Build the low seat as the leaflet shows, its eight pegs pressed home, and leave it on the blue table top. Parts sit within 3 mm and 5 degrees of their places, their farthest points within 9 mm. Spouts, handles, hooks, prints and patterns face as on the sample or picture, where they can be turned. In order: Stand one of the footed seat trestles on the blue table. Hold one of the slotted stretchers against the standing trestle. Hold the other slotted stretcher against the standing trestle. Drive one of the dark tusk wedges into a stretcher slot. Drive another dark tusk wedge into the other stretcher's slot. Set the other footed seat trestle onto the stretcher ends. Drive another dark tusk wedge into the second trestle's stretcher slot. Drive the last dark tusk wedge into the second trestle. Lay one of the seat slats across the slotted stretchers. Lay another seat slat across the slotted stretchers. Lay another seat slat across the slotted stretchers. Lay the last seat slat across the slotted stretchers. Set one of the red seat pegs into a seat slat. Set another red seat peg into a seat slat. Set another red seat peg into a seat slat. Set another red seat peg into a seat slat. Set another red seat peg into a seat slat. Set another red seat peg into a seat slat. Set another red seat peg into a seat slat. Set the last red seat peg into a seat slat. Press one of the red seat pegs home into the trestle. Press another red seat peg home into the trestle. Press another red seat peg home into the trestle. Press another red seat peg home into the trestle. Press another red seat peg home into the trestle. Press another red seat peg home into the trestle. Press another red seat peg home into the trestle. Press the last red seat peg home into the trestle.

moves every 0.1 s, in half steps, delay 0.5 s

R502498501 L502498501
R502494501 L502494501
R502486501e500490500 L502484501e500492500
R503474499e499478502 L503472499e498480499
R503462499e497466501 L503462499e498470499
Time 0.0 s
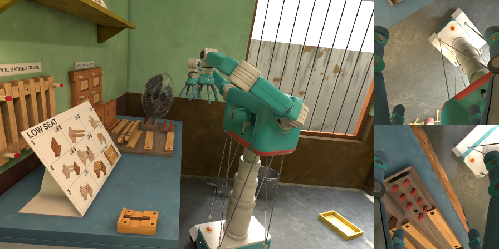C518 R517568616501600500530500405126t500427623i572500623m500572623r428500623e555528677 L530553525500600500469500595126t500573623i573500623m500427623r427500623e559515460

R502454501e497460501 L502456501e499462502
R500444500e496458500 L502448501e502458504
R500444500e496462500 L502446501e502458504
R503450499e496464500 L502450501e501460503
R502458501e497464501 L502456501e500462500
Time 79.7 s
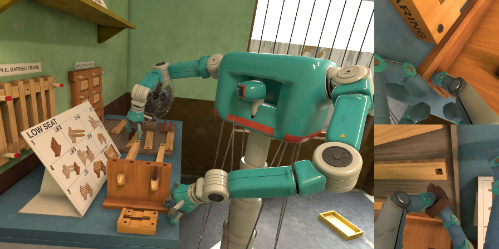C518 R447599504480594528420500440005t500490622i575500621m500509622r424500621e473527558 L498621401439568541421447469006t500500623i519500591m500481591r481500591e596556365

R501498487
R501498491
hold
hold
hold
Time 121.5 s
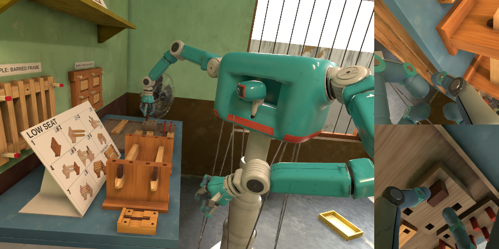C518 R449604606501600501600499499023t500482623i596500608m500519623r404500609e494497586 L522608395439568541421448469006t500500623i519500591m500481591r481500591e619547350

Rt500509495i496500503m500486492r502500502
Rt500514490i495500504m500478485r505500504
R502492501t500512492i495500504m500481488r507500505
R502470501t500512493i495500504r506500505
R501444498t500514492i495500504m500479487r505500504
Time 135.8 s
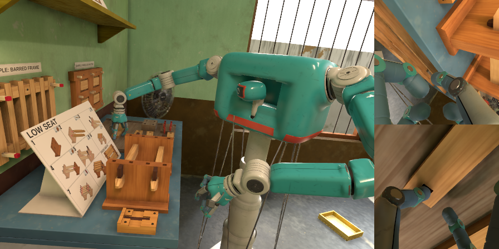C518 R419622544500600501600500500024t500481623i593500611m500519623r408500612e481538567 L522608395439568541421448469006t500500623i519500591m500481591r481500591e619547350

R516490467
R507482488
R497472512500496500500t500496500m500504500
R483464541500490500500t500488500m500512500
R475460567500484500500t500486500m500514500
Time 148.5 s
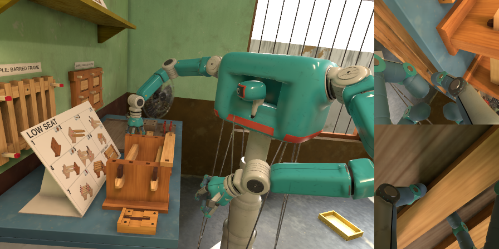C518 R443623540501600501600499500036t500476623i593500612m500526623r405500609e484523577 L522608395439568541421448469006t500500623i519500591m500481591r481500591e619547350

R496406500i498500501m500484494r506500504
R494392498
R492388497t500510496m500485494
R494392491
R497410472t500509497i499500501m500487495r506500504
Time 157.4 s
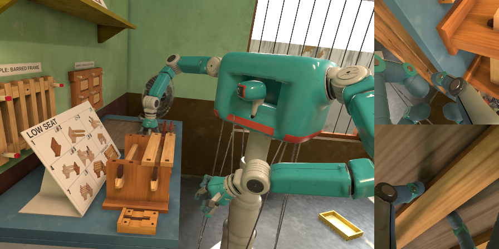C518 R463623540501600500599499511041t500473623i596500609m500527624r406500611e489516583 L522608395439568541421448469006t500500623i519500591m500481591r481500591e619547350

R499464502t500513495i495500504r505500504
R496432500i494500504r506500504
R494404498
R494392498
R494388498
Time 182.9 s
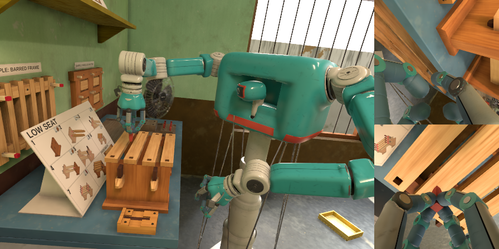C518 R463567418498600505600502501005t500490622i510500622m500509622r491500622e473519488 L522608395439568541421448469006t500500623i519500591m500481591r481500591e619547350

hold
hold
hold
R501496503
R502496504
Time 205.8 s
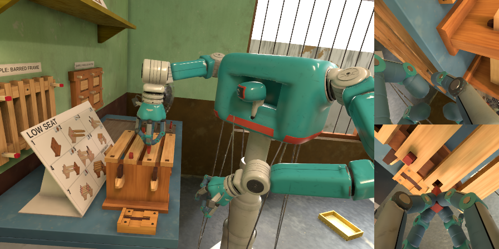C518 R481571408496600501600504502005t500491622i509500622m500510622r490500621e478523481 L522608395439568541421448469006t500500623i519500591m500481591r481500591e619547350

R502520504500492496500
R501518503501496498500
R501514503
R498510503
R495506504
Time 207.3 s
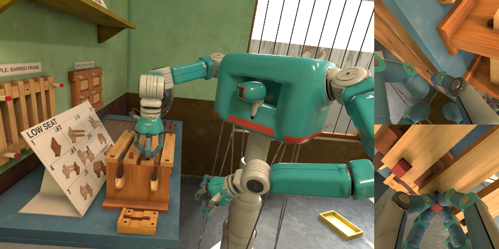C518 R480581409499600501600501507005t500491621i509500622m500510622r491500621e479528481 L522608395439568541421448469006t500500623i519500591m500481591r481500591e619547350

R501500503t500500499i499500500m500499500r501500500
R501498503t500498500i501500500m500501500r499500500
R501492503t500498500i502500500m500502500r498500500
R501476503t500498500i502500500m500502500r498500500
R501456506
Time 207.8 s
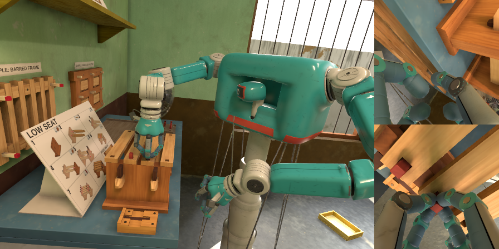C518 R480582409499600501600501507005t500491621i509500622m500510622r490500621e479528481 L522608395439568541421448469006t500500623i519500591m500481591r481500591e619547350

R502442530500502500500r499500500
R500440559t500499500i502500500m500502500r498500500
R497452588500504500500t500498501i503500500m500503500r498500500
R499470603t500497501r497500501e457490591
R500486602501504498500i503500501e464490595
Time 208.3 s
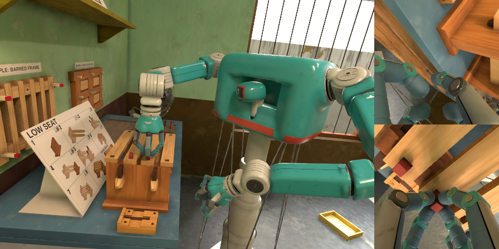C518 R480579409499600501600501507011t500488622i512500622m500513622r488500622e479527482 L521608395439568541421448469006t500500623i519500591m500481591r481500591e619547350

R500496594
R498504589m500501501
R497508588500500500500t500499500r499500500
R498510593
R498514600
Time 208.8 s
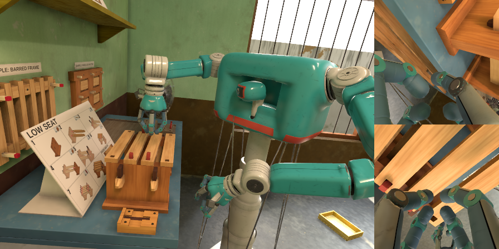C518 R480567429499600501600501504016t500485623i515500622m500515622r485500623e470523497 L521608395439568541421448469006t500500623i519500591m500481591r481500591e619547350

R498516605
R497518607
R497520609
R499520610
R500520609
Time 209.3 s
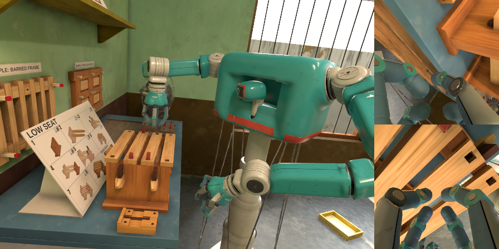C518 R479569454499600501600500503019t500483623i516500623m500517623r484500623e465523522 L522608395439568541421448469006t500500623i519500591m500481591r481500591e619547350

R500522609
R501522607
R501522607500502500500
R501524607
R501524607
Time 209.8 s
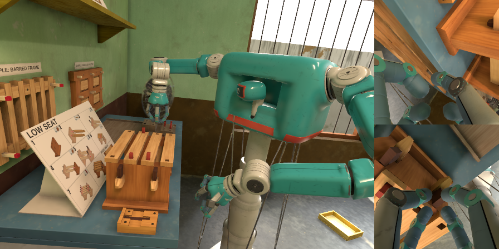C518 R478575484500600501600500503019t500483623i516500623m500517623r483500623e469519553 L522608395439568541421448469006t500500623i519500591m500481591r481500591e619547350

R504524606
R506524608
R506524608
R507524609
R513526607
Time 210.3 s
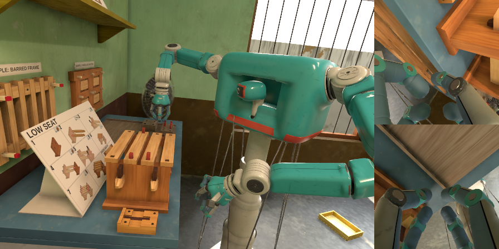C518 R479582513501600500600499502019t500483623i516500623m500517623r483500623e485501578 L522608395439568541421448469006t500500623i519500591m500481591r481500591e619547350

R515526607
R516524602500502500500
R518522599
R520522595500502500500
R522522597
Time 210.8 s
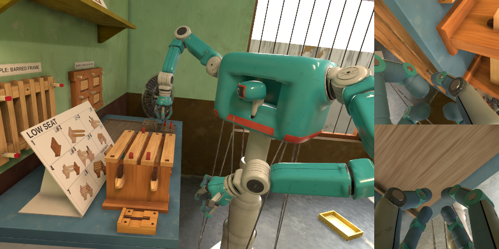C518 R481590543501600500600499502019t500483623i516500623m500517623r483500623e498478581 L522608395439568541421448469006t500500623i519500591m500481591r481500591e619547350

R522522592500502500500
R521520587
R521516579
R517514567500500500500
R515510547
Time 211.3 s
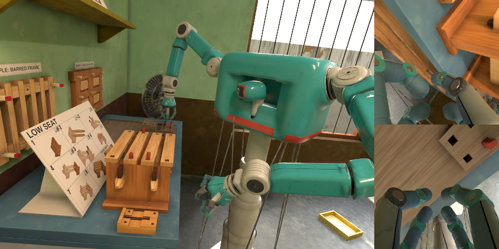C518 R486597570501600500600499500019t500483623i516500623m500517623r483500623e501472579 L522608395439568541421448469006t500500623i519500591m500481591r481500591e619547350

hold
R504498505
hold
hold
R498512503
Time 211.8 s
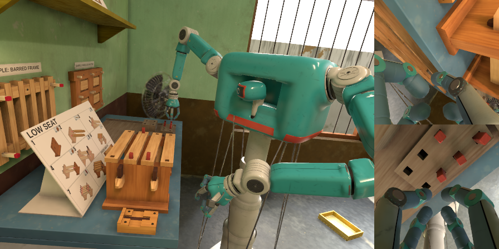C518 R492602591501600500600499499019t500483623i516500623m500517623r483500623e504476585 L522608395439568541421448469006t500500623i519500591m500481591r481500591e619547350

R494534506
R492544505
R493540503i499500500m500499500
R499534502t500504500i495500500m500494500r505500500
R502530501
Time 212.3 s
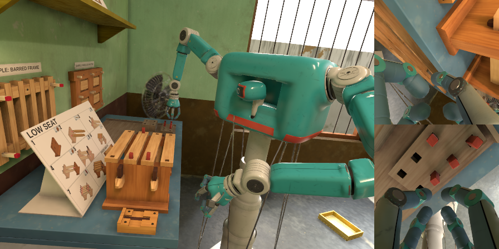C518 R492602592502600500600498499019t500483623i516500623m500517623r483500623e505477586 L522608395439568541421448469006t500500623i519500591m500481591r481500591e619547350

R502520501t500504500i495500499m500494499
Rt500504501i495500500m500495500r505500500
Rt500504500i496500500r505500500
R502498501t500501499i498500499m500497499r502500499
Rt500510493i485500490m500484489r515500490
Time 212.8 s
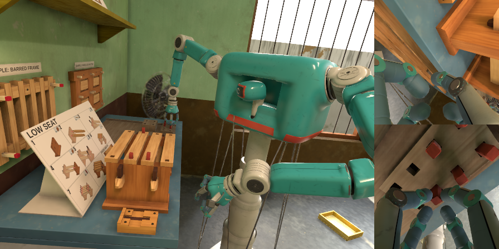C518 R491613593502600500600498500016t500485623i515500623m500514624r485500623e499486587 L522608395439568541421448469006t500500623i519500591m500481591r481500591e619547350

Rt500517489i475500482m500474481r525500482
Rt500516490i477500484m500476483r523500484
R500480500t500516489i476500483m500476482r524500483
R500454500t500517489i476500482m500475481r524500482
R500436500i475500482r525500482
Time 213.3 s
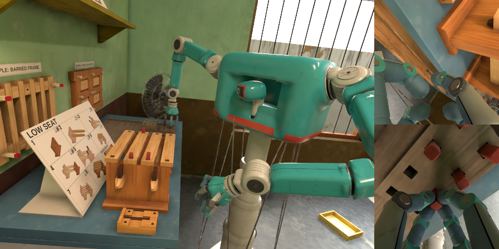C518 R491615593502600501600498500009t500488623i511500624m500510624r489500624e498489587 L522608395439568541421448469006t500500623i519500591m500481591r481500591e619547350

R500432496t500517489i474500481m500474480r526500481
R492440476t500518488i474500480m500473479
R478456448e508464484
R467466425
R461472412501498498500r526500480
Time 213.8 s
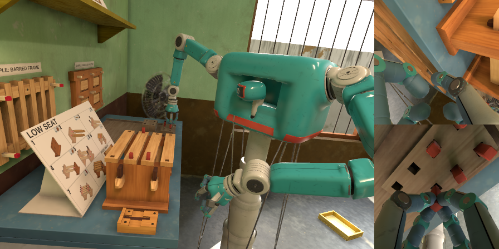C518 R491609593502600500600498500005t500490622i509500622m500509622r490500622e500485587 L522608395439568541421448469006t500500623i519500591m500481591r481500591e619547350

R462474407
R460474406
R460474406
R462474407498500499500
R467474406
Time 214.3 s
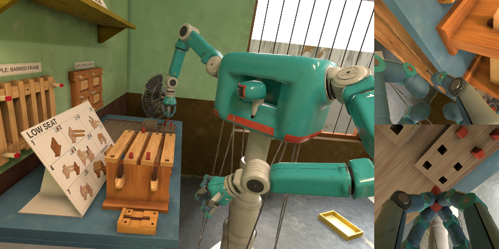C518 R485597581502600501600498500005t500490622i509500622m500509622r490500622e505473583 L522608395439568541421448469006t500500623i519500591m500481591r481500591e619547350

R472472406
R477472405
R484474405
R491474405501500498500
R496474405
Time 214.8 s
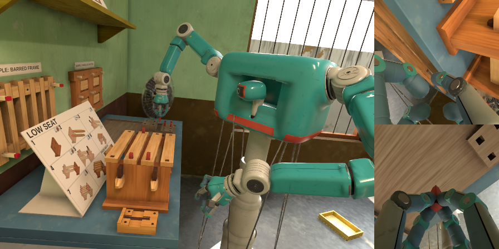C518 R474590555503600501600497500005t500490622i509500622m500509622r490500622e501474581 L522608395439568541421448469006t500500623i519500591m500481591r481500591e619547350

R501474404
R507474403e450572474
R513474404499498497500
R520472401
R524472402
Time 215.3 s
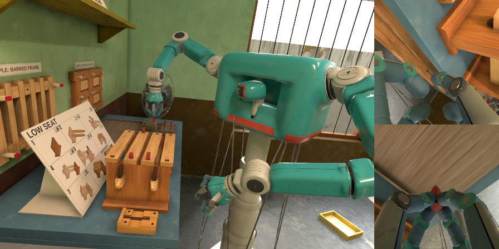C518 R469583529503600502600497500005t500490622i509500622m500509622r490500622e494485582 L522608395439568541421448469006t500500623i519500591m500481591r481500591e619547350

R527472401
R530474403501500498500
R530474403
R527476408
R527478413
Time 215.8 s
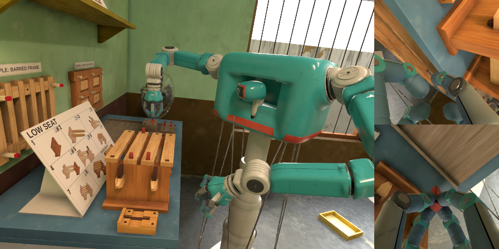C518 R471577502504600502600496501005t500490622i509500622m500509622r490500622e480505573 L522608395439568541421448469006t500500623i519500591m500481591r481500591e619547350

R522492436
R512510463
R507516485
R504508498
hold
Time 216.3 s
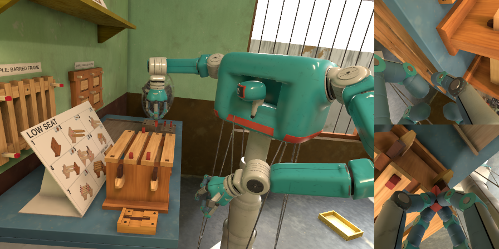C518 R478570475504600502600496502005t500490622i509500622m500509622r490500622e468519549 L521608395439568541421448469006t500500623i519500591m500481591r481500591e619547350

hold
R498508503496490502500
R497518505495482504500
R500520504496486502500
R501516503
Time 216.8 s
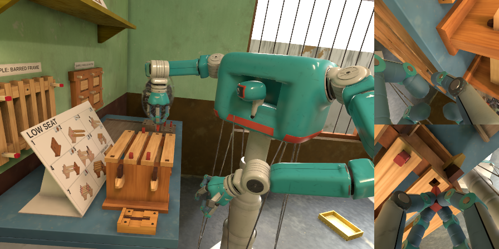C518 R481572468504600502600496502005t500490622i509500622m500509622r490500622e466523538 L522608395439568541421448469006t500500623i519500591m500481591r481500591e619547350

R499512502
R496508500
R496506500
R497506501
R499508502
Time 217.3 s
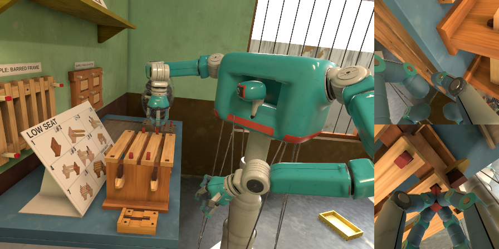C518 R480576468503600500599497511005t500490622i509500622m500509622r490500622e466524540 L522608395439568541421448469006t500500623i519500591m500481591r481500591e619547350

R502512501
R503516502
R502518501
R502510501
hold
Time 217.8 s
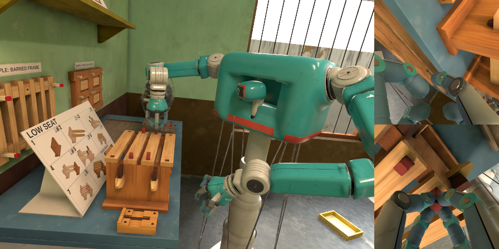C518 R479579468503600500599497511005t500490622i509500622m500509622r490500622e467526540 L522608395439568541421448469006t500500623i519500591m500481591r481500591e619547350

Rt500519487i473500479m500472478
hold
Rt500515491i479500486m500478485r521500486
Rt500505497i492500496m500492496r508500496
Rt500499500i501500500m500501500r499500500
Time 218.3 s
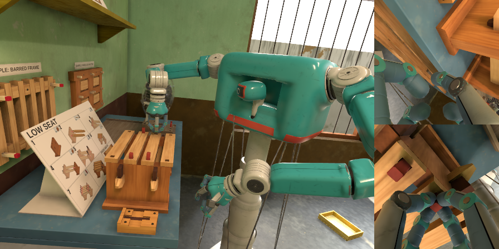C518 R480582468503600500599497511005t500490622i509500622m500508622r490500622e467528540 L522608395439568541421448469006t500500623i519500591m500481591r481500591e619547350

R501498503t500498500i502500500m500502500r498500500
R502494501t500497500i503500500m500503500r497500500
R502478501
R501456506
R501434524502502501500i502500500m500503500r498500500
R501426548501504503500t500499500i503500500m500504500r498500500
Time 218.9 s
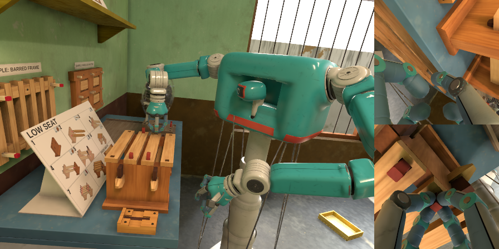C518 R480582468503600500599497511007t500489622i510500622m500510623r489500622e467528540 L522608395439568541421448469006t500500623i519500591m500481591r481500591e619547350

R499448573499504502500t500498501r498500501
R499478587500504500500i502500501r498500501e526450587
R498502589
R497516583
R495530587
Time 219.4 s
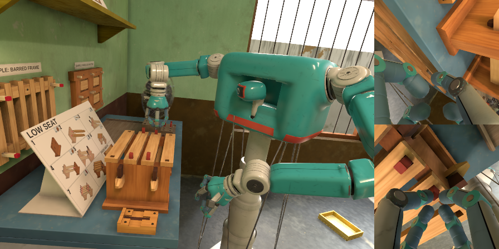C518 R479574470502600500599498510013t500486622i513500622m500513623r486500622e467523542 L522608395439568541421448469006t500500623i519500591m500481591r481500591e619547350

R493536593500502500500
R494538600
R494538603
R496538604
R496534599500502500500
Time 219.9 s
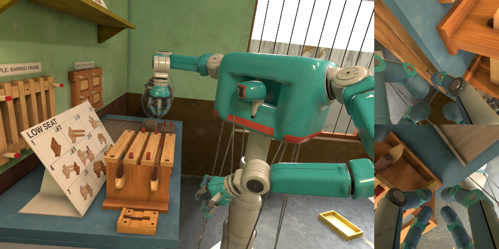C518 R479569491502600500600498507018t500484623i516500623m500516623r484500623e474510564 L522608395439568541421448469006t500500623i519500591m500481591r481500591e619547350

R496530599
R497530602
R500528604502502501500
R501528607
R501526607499502502500
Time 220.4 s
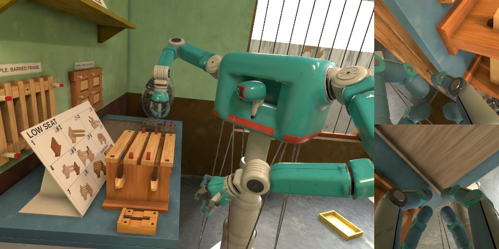C518 R477580519502600500600498506018t500484623i516500623m500516623r484500623e490491581 L522608395439568541421448469006t500500623i519500591m500481591r481500591e619547350

R501526607499502502500
R504526606500502500500
R506526608500502500500
R504524606502502501500
R504522602502502501500
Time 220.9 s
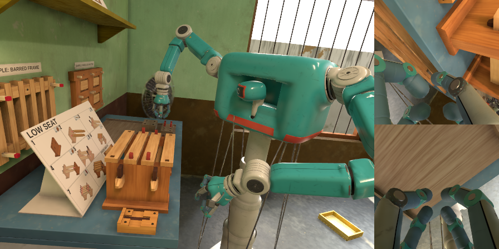C518 R477589547502600500600498504018t500484623i516500623m500516623r484500623e500475581 L522608395439568541421448469006t500500623i519500591m500481591r481500591e619547350

R507522601
R508522600500502500500
R507520590
R507516568
R505506536
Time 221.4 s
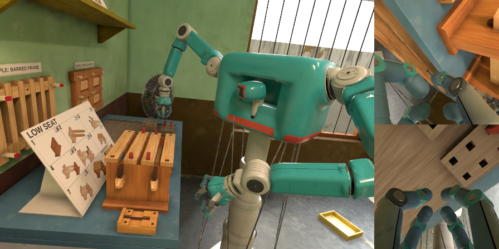C518 R479597576502600500600498502018t500484623i516500623m500516623r484500623e502474582 L522608395439568541421448469006t500500623i519500591m500481591r481500591e619547350

R503500514
hold
hold
R499520502
R498540503501502503500
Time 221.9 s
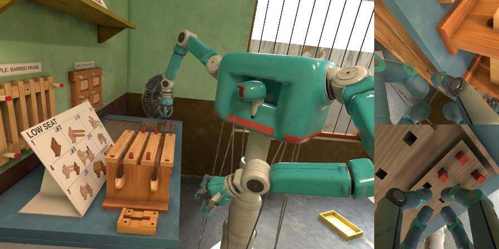C518 R480603600502600500600498500018t500484623i516500623m500516623r484500623e503481587 L522608395439568541421448469006t500500623i519500591m500481591r481500591e619547350

R498544503
R501538503t500504500i495500500m500497500r504500500
R499530502t500505500m500496500r505500500
R502524501t500505500i494500500r505500500
R502514501t500505500i495500500m500496500r506500500
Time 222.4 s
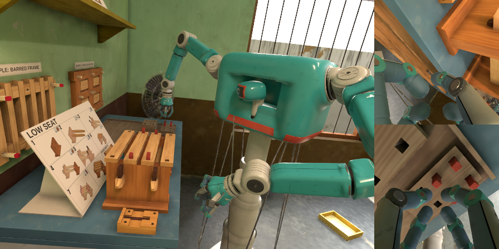C518 R481605602502600501600498500018t500484623i516500623m500516623r484500623e502483587 L522608395439568541421448469006t500500623i519500591m500481591r481500591e619547350

Rm500496500
Rt500500499i499500499m500498500r501500499
Rt500508496i487500493m500489494r512500493
R500500500t500514491i478500485m500480487r522500485
Rt500515491i476500485m500479486r523500485
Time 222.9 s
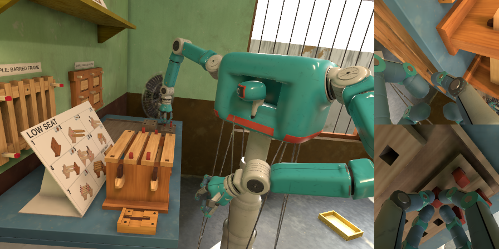C518 R480615603501600501600499500011t500488623i512500624m500513623r488500623e496492586 L522608395439568541421448469006t500500623i519500591m500481591r481500591e619547350

Ri478500485m500481487r521500486
Rt500513492i479500486m500482488r521500487
R502484501
R502456501
R501434498
